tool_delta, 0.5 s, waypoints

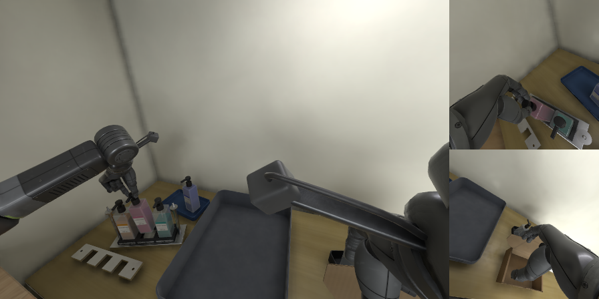R 142 236 117, -1 100 1, 54 0 84, 75, tips 15 2 125, 24 91 125, 6 91 126, -10 40 66, -21 39 60. L -320 321 446, 7 99 7, 83 -2 -56, 12, tips 15 -32 124, 23 -58 125, 6 -60 126, -10 -43 56, -22 -42 51. Base. Head 25 14. Camera 1294, -3 40 92, 100 7 0

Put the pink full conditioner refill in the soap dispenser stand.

R500500500500500500501t500499500i500500500m500500500r500500499l500500499 L488499509497513500488t501478492i498510496m500513494r500500500l500500500 B500500500 E499500
